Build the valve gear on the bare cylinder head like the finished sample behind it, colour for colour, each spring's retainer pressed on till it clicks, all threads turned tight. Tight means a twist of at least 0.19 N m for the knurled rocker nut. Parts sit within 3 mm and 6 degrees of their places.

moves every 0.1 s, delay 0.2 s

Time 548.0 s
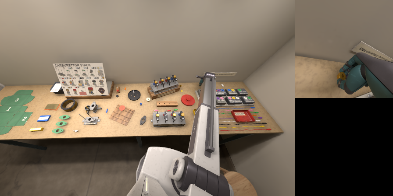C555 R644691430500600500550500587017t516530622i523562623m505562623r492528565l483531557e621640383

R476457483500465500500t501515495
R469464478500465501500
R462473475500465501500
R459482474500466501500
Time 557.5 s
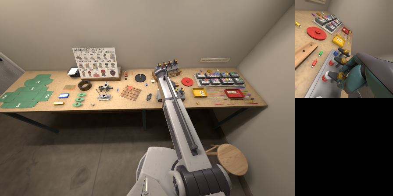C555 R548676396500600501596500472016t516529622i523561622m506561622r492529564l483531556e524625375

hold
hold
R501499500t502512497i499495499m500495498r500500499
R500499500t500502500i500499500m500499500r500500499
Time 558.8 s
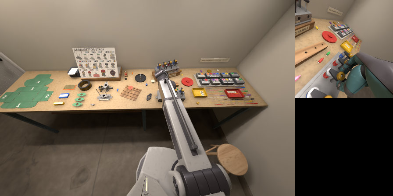C555 R547675396500600499598500522028t515524622i523567623m506568622r492529567l483530559e524624365

R501500500502449501500l500501506
R501499500502448501500r500502506l500501506
R502499500502447501500
R502499501501448501500l500501502
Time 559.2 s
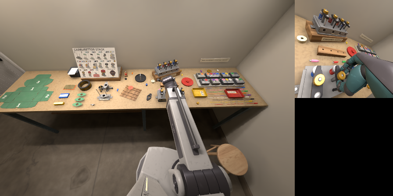C555 R547676396500600498554501584029t515526622i523569623m506569622r491531576l482531567e535624348

R502499501501449501500l500501502
R502499501501449502500
R502499501501448502500
R502499501501448502500
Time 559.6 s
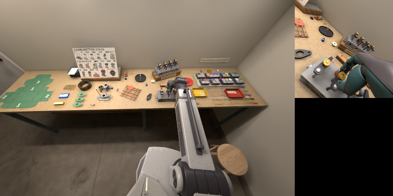C555 R547675396501600499479502598029t515526622i523569623m506569622r492532578l482532570e551624345

R502499501501448502500
R502499501501447502500
R502499501500448501500
R502500501500448501500
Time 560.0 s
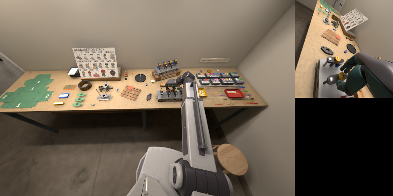C555 R547675396501600500416501554029t515526622i523569623m506569622r492532578l482532570e566624357

R502500501499448501500
R501500501499448500500
R501499501499452500500
R501499501499471501500
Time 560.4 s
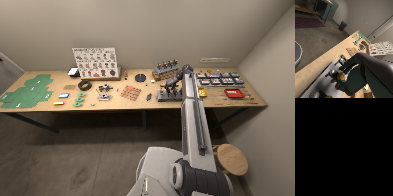C555 R547675396501600501402501478029t515526622i523569623m506569622r492532578l482532570e569625378

R501500501499489501500
hold
hold
hold
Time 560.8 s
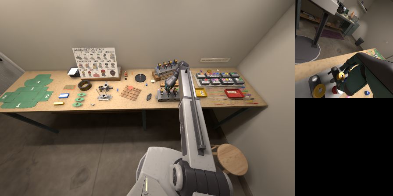C555 R547675396500600500417500444029t515526622i523569623m506569622r492532578l482532570e565625390

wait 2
R502500500500501500500t500504500i500494500m500498501
Rt500506500i500493500m500496501
R502501500i500492499m500496500
R502501500500501500500t500502500i500494499m500494500
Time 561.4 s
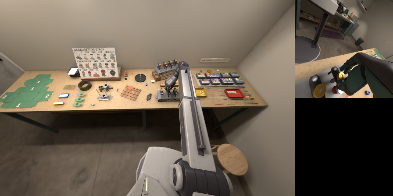C555 R547675396500600500416500445025t515528622i524566623m506568623r492532578l482532570e565625390

Rt500500499i500499500m500494500
Rt500503499m500499500
R502500500500501500500t501511497i499496499m500497498r500499498l501500499
R502500500500505500500t502518494i499491498m500493496r500499496l501499496
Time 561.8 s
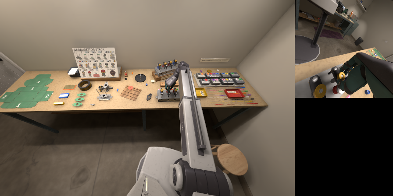C555 R547676396500600500416500446019t515529622i524563623m506564624r492532578l482532570e565625390

R501500500500522500500t502515495i499492498l502499496
R501500500500541500500r500499496l502499496
R501500500500549500500i498492498m499493497r500499496l502500496
R501500500500552500500t503516495i498491498m499492497r500499496l501499496
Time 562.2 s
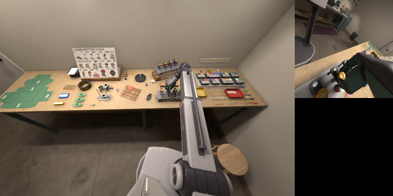C555 R547676396500600500405500467017t514532622i524563623m507564623r492531575l483531567e567625386

R501500500500552500500t503518493i498490497m499491496r500499496l501499496
R501500500500552500500t503519493i498489497r500499496l500499496
R501500500500551499500r500499496
R501500500501551499500r500499496l500500498
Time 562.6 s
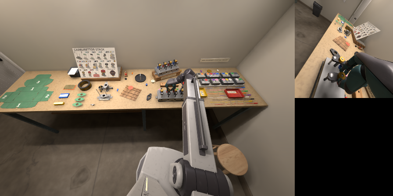C555 R547676396500600499410501544016t515532622i524563623m506564622r492529571l484530561e570625366

R501500500501552499500r500499496l501501498
R501501500500553499500
R502501500500551499500
R502501500500551499500t503518493r500500497
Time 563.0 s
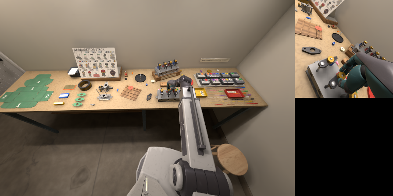C555 R547676396500600499468501595016t515532622i524563623m506564622r492528566l484530558e559625348

R502501500500552499500
R502501500500552498500
R502501501499552498500
R502501501499551499500
